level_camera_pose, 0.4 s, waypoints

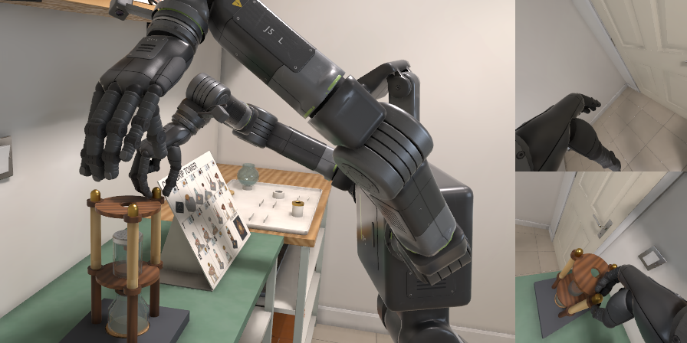R -185 295 1030, -3 100 -1, -87 -3 -49, 24, tips 15 27 124, 24 66 125, 6 66 125, -10 41 61, -22 40 55. L -137 131 585, 0 100 0, 44 0 90, 96, tips 15 12 123, 21 -106 124, 4 -106 125, -13 -107 122, -28 -104 102. Base. Camera 597, 1 23 97, 100 -6 0
R454574507497600499413497451024t500500500i500500500m500500500r500500500l500500500 L466533396500600500544500590096t500500500i500500500m500500500r500500500l500500500 B500500500

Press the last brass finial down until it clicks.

R454569507496600499413496452015t500504500i500496500m500495500r500500505l501499504
